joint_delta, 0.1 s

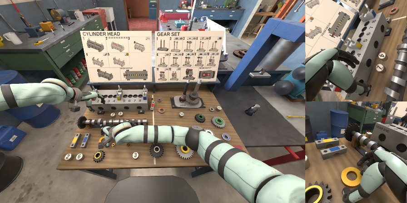R joints 59 2 -72 86 43 -59 93, 350 251 12, -28 47 -84, 86 51 0, 40, tips 13 3 98, 13 75 99, 5 36 62. L joints 91 89 -98 117 87 -36 35, 486 279 130, 0 -1 -100, -87 50 0, 51, tips 13 -8 104, 20 -71 105, 5 -71 105. Torso joints 245. Base. Head -1 41. Camera 141 1 548, 66 -2 -75, -2 -100 0

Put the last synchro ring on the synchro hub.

R494489495483488511497501t500500500i500501500m500500500 L500500500500500500499501t500500500i500500500m500500500 B500500500
